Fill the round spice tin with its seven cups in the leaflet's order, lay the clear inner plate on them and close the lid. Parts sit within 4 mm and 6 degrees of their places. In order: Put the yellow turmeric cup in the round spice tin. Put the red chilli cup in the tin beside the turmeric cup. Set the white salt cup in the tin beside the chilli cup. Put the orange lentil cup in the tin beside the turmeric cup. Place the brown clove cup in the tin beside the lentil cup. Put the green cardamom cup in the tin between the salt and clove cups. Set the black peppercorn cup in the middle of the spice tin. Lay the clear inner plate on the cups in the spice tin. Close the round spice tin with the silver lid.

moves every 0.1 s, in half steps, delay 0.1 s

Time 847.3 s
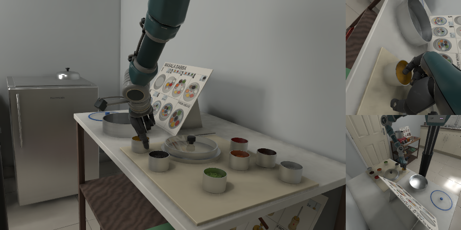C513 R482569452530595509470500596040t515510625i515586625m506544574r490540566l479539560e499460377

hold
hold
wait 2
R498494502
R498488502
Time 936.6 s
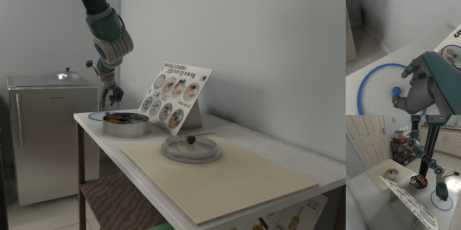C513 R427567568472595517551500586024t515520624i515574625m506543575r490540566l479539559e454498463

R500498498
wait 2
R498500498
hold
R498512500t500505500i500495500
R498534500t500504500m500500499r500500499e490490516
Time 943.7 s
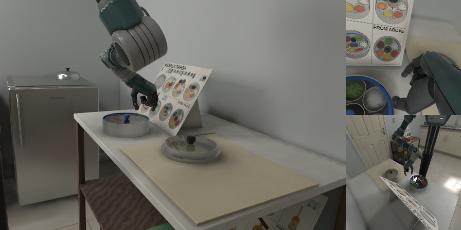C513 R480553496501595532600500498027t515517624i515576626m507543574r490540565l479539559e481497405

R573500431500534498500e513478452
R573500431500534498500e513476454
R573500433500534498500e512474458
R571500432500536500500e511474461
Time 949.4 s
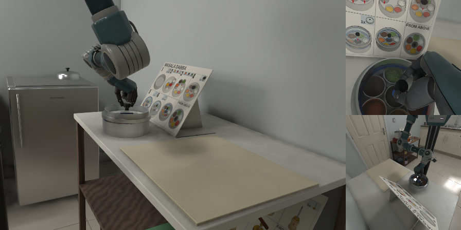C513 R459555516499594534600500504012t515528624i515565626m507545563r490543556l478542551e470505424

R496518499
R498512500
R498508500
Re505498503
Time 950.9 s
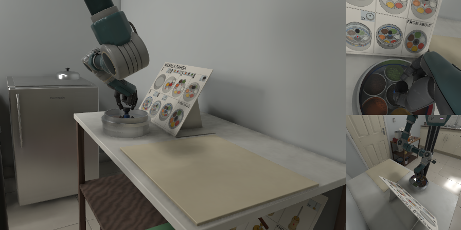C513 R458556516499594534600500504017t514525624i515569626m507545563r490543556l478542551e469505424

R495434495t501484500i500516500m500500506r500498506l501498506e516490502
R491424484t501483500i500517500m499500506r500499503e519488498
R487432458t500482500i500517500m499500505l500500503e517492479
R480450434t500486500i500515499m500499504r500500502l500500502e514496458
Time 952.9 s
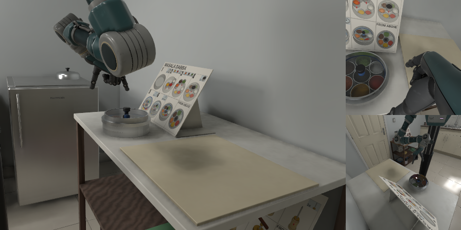C513 R449533483499594534600499504072t515487623i515605624m506544574r490540566l479539559e474501402

hold
hold
hold
hold
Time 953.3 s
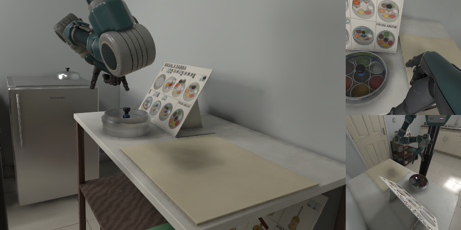C513 R449533483499594534600499504072t515487623i515605624m506544574r490540566l479539559e474501402

done
